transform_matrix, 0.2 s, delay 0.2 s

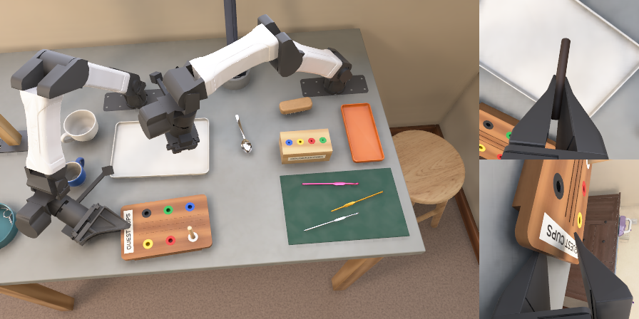R 465 -300 23, 50 77 -39, 21 33 92, 34. L 235 -177 98, -12 -25 -96, -33 92 -20, 9. Camera 800 -14 950, -47 1 -88, 7 100 -3
right matrix: -0.837 0.212 0.504 0.465 0.547 0.332 0.769 -0.300 -0.004 0.919 -0.394 0.023; gripper: 0.034
left matrix: -0.937 -0.328 -0.118 0.235 -0.291 0.923 -0.252 -0.177 0.192 -0.202 -0.961 0.098; gripper: 0.009

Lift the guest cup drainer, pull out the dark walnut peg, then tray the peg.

right matrix: -0.800 0.234 0.552 0.456 0.600 0.301 0.741 -0.324 0.008 0.924 -0.381 0.023
left matrix: -0.839 -0.481 -0.253 0.224 -0.438 0.874 -0.211 -0.186 0.322 -0.067 -0.944 0.065; gripper: 0.000
